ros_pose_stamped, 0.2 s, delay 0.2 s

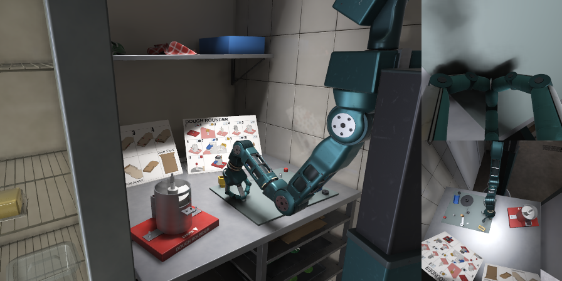R 502 124 13, -3 -31 -95, -60 -76 27, 3, tips 0 -11 136, 8 5 135, -8 4 135. Base. Camera -501 546 601, 92 -26 -29, -27 -96 -1
pose: {position: {x: 0.5015, y: 0.1240, z: 0.0132}, orientation: {x: 0.937, y: -0.312, z: 0.035, w: 0.155}}
gripper: {position: 0.0029}
thumb: {thumb_x: 0.0000, thumb_y: -0.0110, thumb_z: 0.1358}
index: {index_x: 0.0082, index_y: 0.0047, index_z: 0.1353}
middle: {middle_x: -0.0077, middle_y: 0.0044, middle_z: 0.1346}
base: {forward: 0.0000, left: 0.0000, turn_left: 0.000}

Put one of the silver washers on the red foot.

pose: {position: {x: 0.5032, y: 0.1257, z: 0.0239}, orientation: {x: 0.942, y: -0.314, z: 0.025, w: 0.113}}
gripper: {position: 0.0246}
thumb: {thumb_x: 0.0000, thumb_y: -0.0211, thumb_z: 0.1367}
index: {index_x: 0.0180, index_y: 0.0102, index_z: 0.1361}
middle: {middle_x: -0.0176, middle_y: 0.0100, middle_z: 0.1364}
